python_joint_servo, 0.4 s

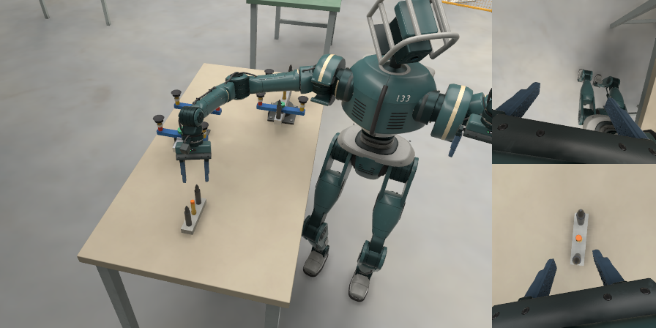R joints 76 63 -64 70 89 -82 152, 563 -454 146, 29 19 -94, 54 -84 0, 62. L joints 3 123 30 120 -45 97 -139, 289 300 344, 0 0 -100, 0 -100 0, 110. Torso joints 406. Base. Camera 1315 143 1065, -65 -35 -67, -48 88 1
right.servo_j([1.333, 1.096, -1.125, 1.215, 1.551, -1.436, 2.649])
right.gripper.move(0.062)
left.servo_j([0.059, 2.148, 0.515, 2.094, -0.783, 1.701, -2.425])
left.gripper.move(0.110)
torso.move(0.406)
base.move(0.000, 0.000, 0.000)

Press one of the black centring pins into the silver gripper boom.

right.servo_j([1.206, 1.104, -1.148, 1.214, 1.559, -1.293, 2.619])
right.gripper.move(0.041)
left.servo_j([0.059, 2.147, 0.515, 2.094, -0.783, 1.701, -2.424])
